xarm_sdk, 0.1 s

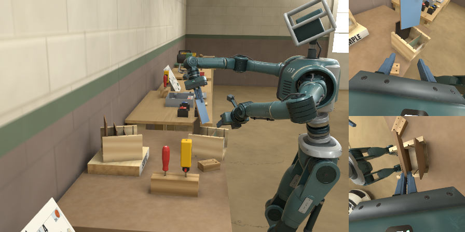R 540 -117 277, -32 25 -91, 93 -10 -35, 5. L 393 136 227, 41 -74 -54, -88 -48 0, 60. Base. Camera 339 1734 680, 17 -95 -25, -98 -18 1
right.set_servo_cartesian([539.6, -117.1, 276.8, -159.1, -11.7, 79.3])
right.set_gripper_position(39)
left.set_servo_cartesian([392.9, 136.1, 227.1, -179.7, -57.5, -61.3])
left.set_gripper_position(463)
base.move(0.0, 0.0, 0.0)

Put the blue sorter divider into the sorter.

right.set_servo_cartesian([539.6, -117.1, 252.8, -159.2, -11.9, 79.4])
right.set_gripper_position(1)
left.set_servo_cartesian([393.0, 136.2, 227.4, -179.6, -57.5, -61.4])
base.move(0.2, -0.2, 0.0)
